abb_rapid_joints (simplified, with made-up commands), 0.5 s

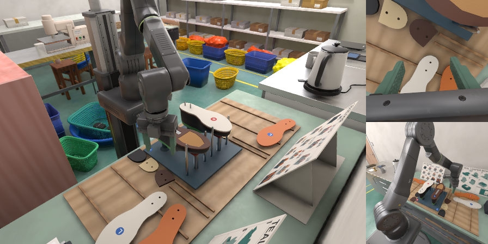R joints 20 44 79 0 58 39, 546 -241 173, -1 0 -100, 85 52 0, 71. Torso joints 505. Base. Camera 997 -575 650, -59 58 -56, 71 70 -3
MoveAbsJ [19.6,43.6,78.5,0.1,58.2,38.8], v10, fine, tool0;
g_MoveTo 70.7;
Set_torso [505.2];
Set_base [0.0,0.0,0.0];

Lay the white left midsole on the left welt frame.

MoveAbsJ [28.7,58.3,61.4,-0.3,60.3,55.8], v300, fine, tool0;
g_MoveTo 70.2;
Set_base [-0.1,0.1,0.0];
